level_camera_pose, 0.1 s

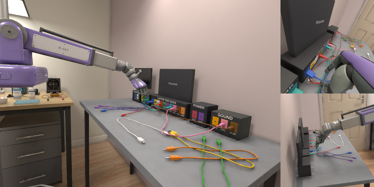R 40 160 998, 29 93 21, 55 1 -84, 6, tips 15 30 122, 16 67 123, 7 34 80, -8 30 73, -17 31 64. Base. Camera 248, 1 14 99, 100 -5 0
R510540500529593521555501416006t500500500i500500500m500500500r500500500l500500500 B500500500

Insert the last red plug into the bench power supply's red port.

R508540496522594527574502433005t500501500i499499500m499502506r499501504l499502506
